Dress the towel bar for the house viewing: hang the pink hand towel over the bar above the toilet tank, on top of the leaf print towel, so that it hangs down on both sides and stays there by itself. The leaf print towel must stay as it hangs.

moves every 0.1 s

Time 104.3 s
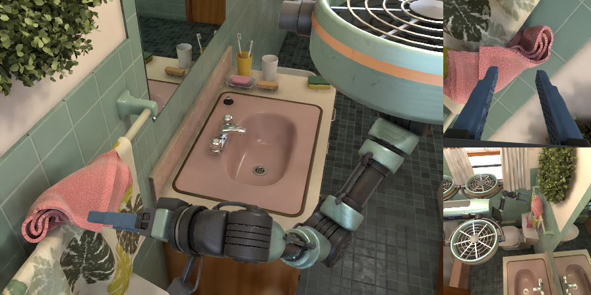C541 R450630358412528537457419460046e544661371

R511529511505500516500
R507531513505500516500
R506533513505500515500
R505533513505500515500
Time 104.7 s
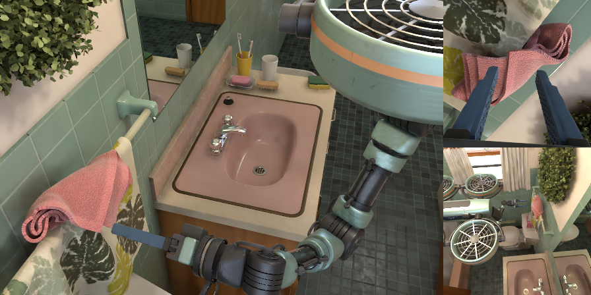C541 R453644364408503538478414454046e557676385

R505533513506500516500
R505533513505500515500
R505531512504500514500
R505524508504499511500
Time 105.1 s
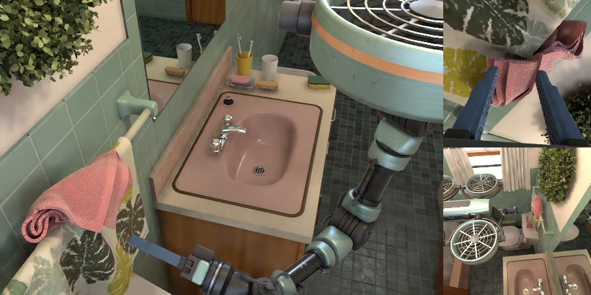C541 R456658369409480537497415447046e567682395

R503516505503499508500
R501508503
hold
R500500501
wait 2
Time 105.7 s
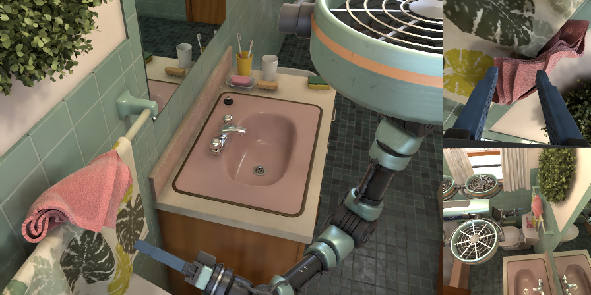C541 R456661370410475536501416445046e569683397

hold
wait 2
Re495499504
hold
Re494500506
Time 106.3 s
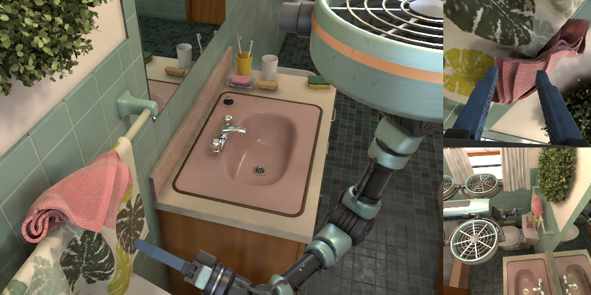C541 R456661370410475536501416445046e568683399

hold
Re493499506
Re491498508
R500500501
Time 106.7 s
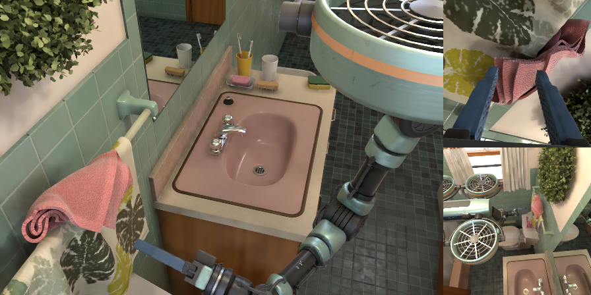C541 R456661370410475536501416445046e565683402

Re492499507
Re489498509
Re489497509
Re488496508
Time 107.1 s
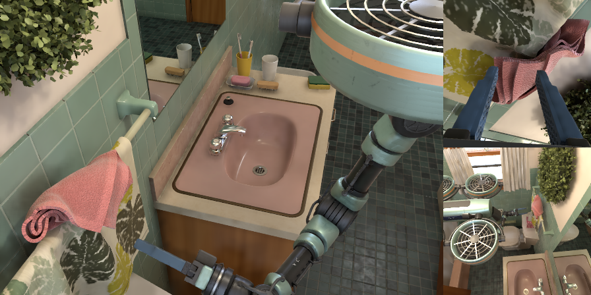C541 R456661370410475536501416445046e561682405

Re486496509
R500500500503501499494e486495509
R500500500516505494500e491497506
R500500500530509488500
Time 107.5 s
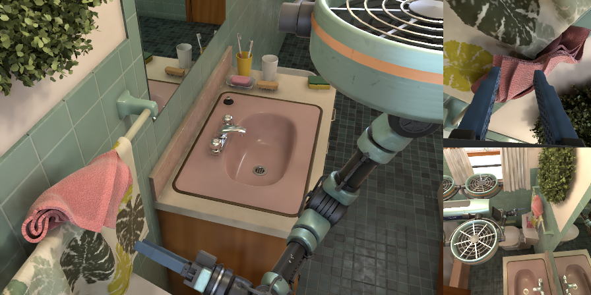C541 R456661370411474537493427432040e556680409

R500500500540511484500
R500499500546512482500
R500500500548513482500
R500500500548514482500
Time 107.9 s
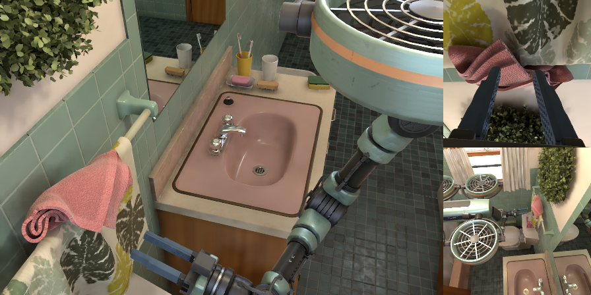C541 R456661370410474536465492407040e556680409

R500500500548514481500
R500500500548514481500e497498503
R500500500548513481500
R499500500549513481500
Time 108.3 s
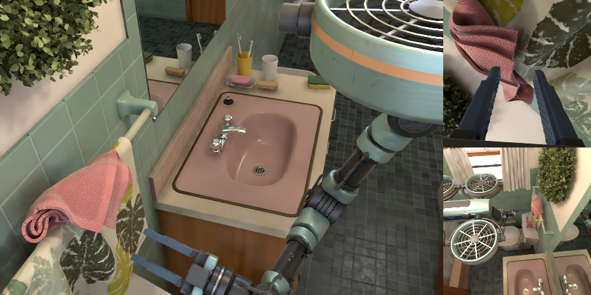C541 R456661370410475535457565438040e555680410

R500500500549514481500
R500500500548514481500
R500500500546513482500
R500500501540511486500e498499504
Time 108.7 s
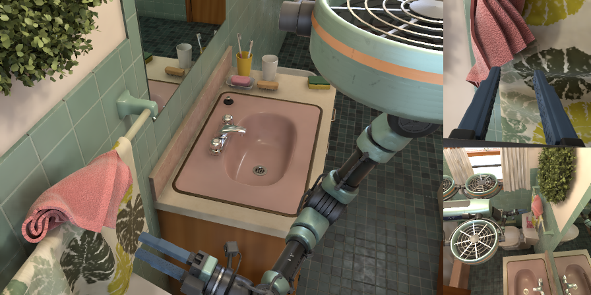C541 R456661370410475536475597506040e555680410

R498503504526505495500
R497505508514499503500
R497507511511495507500
R496509512512493509500
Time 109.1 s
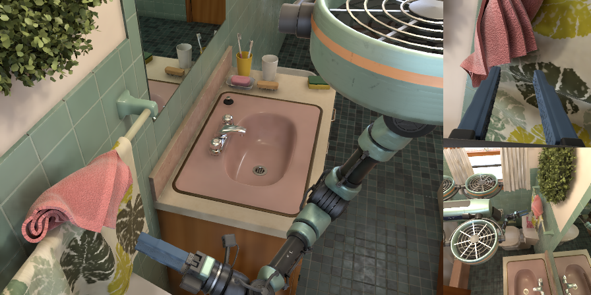C541 R455663374411463526470591529040e558681414

R496510513512492510500
R495510513512492510500
R495509512513493510500
R494507512513493510500
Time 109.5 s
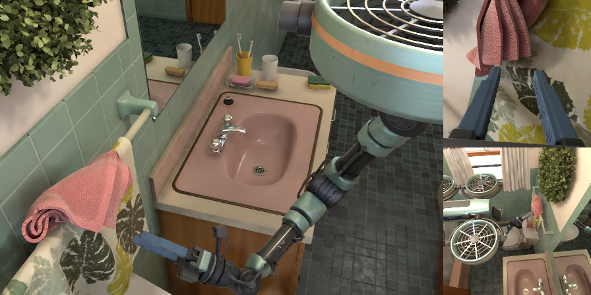C541 R453668379416446507453578542040e559680423

R493504513512493509500
R492501513512493509500
R491499511513493510500
R491498510513493510500
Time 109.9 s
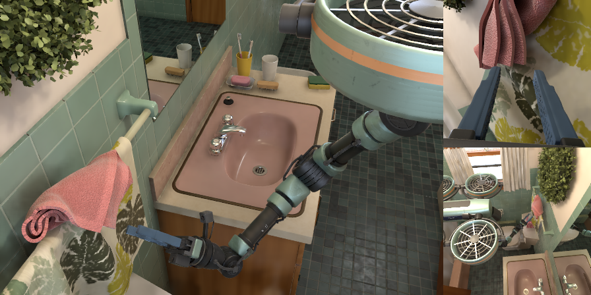C541 R449668385426435486438560550040e552674432

R491498510512493510500
R492498510511493509500
R494498508509494507500e480485503
R496499506507496505500
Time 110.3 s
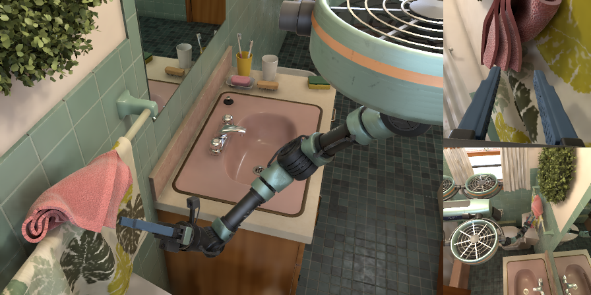C541 R446667389436430468426544551040e542667435

R497499503
R499499501501500501500
hold
R500500500
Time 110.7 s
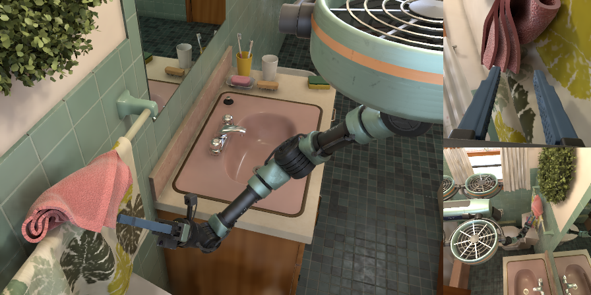C541 R446667389438430466425541552040e540666435

R499499499
R496495497
R493491495
R492489493
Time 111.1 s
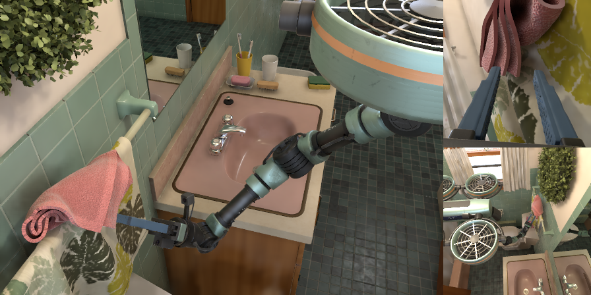C541 R444664388438429466425542552040e539665434

R492488493
R492488494499501500500
R492488494
R493488493
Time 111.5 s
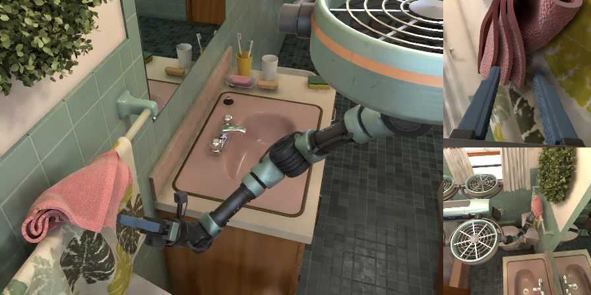C541 R440659385437429467425542552040e537663434

R494487493
R494488493
R495490494
R497494497
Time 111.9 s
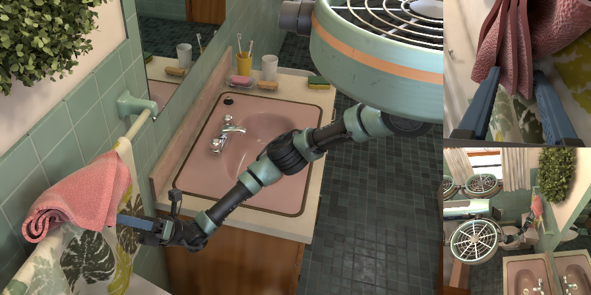C541 R438654382437429467426542552040e535662434

hold
hold
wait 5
R501501500500500500460
hold
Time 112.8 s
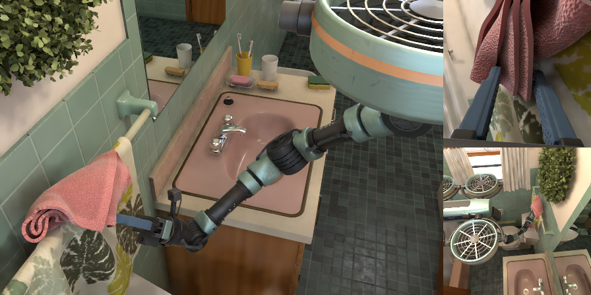C541 R438654382437429467426542552032e535662434

R501501501
R501501501
hold
hold
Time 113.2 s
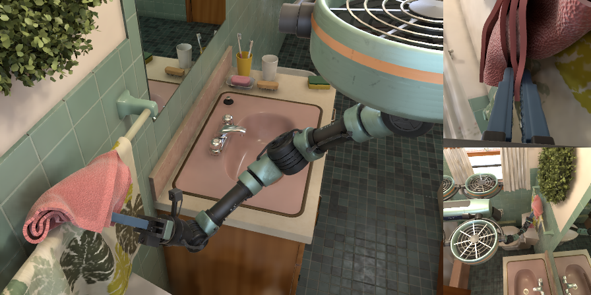C541 R438654382437429467426542552007e536662434

hold
hold
R504500498499501494500
R508498495498501488500
R512496493497502485500
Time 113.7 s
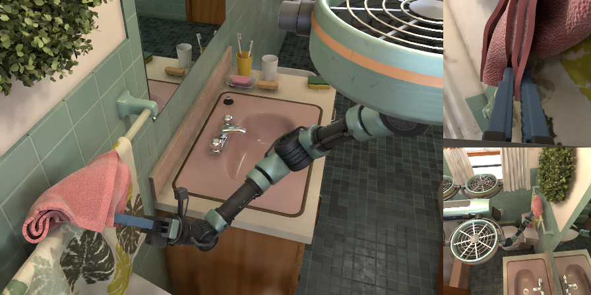C541 R440654381429436470432552552007e541664439

R513496493496502484500
R512494493495502483500
R510490493494502483500
R507486495493503484500
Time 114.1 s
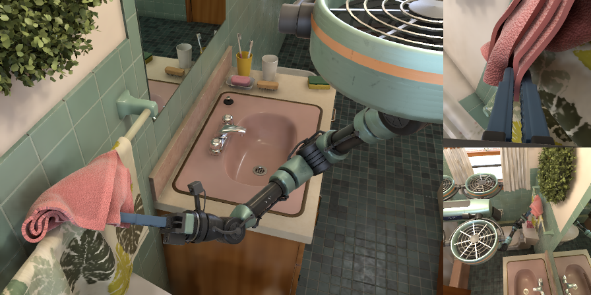C541 R445650378414455478450572549007e555671443

R505483496492504485500
R505481497491504485500
R505480498491504485500
R503481498492504485500
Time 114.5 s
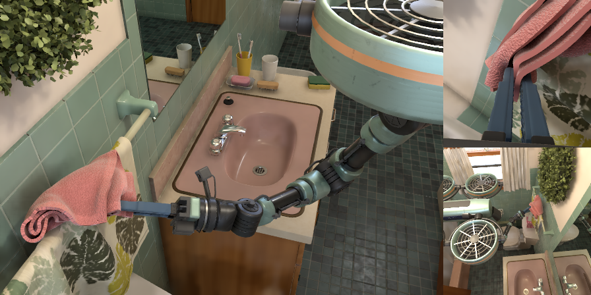C541 R448641377405473488470587540007e564679432

R500483497492504485500
R497484497491505485500
R494483498490506485500
R492482499490506486500
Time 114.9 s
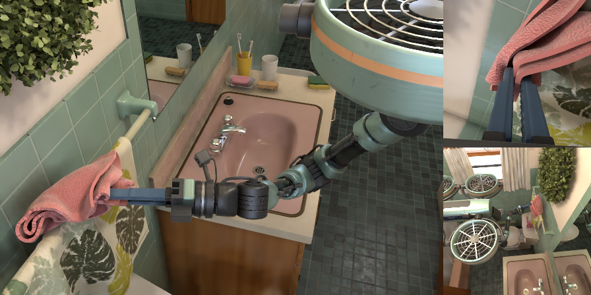C541 R446633376400493498493596528007e551675430

R491482500490507487500
R489482501490508487500
R487482501490508487500
R483483502489508487500
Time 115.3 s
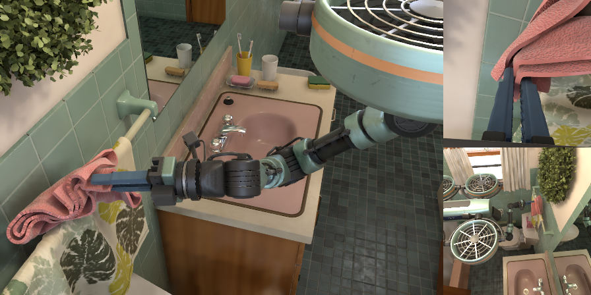C541 R440625376401513509514598513007e534664425

R478484503489508488500
R475484504490508490500
R474485504491507492500
R474483503494506494500
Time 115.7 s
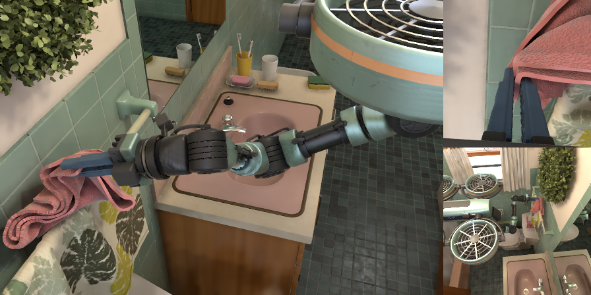C541 R429618378406529517529596496007e521649417

R475481501497504497500
R479477498499502501500
R485473494500501504500
R491473492500500505500
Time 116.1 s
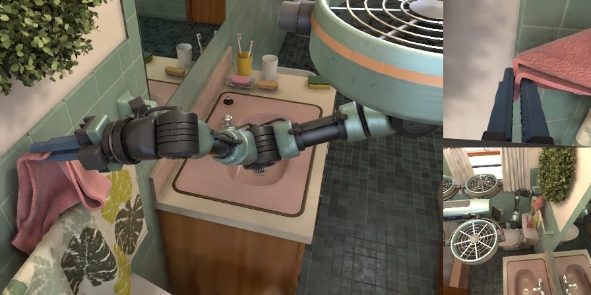C541 R421607376406528520527596494007e515638412

R496478492501500504500
R499487496501500503500
R500496498
hold
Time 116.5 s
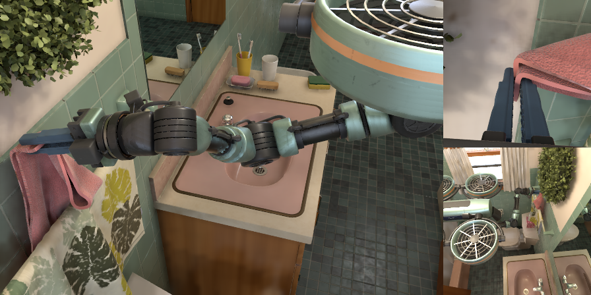C541 R420603374405525520524597495007e514635410

hold
hold
hold
hold
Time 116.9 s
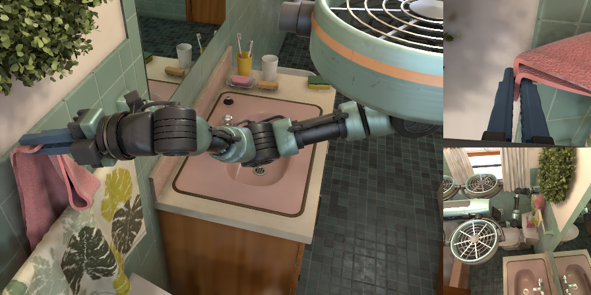C541 R420603374405525520524597495007e514635410

hold
hold
hold
hold
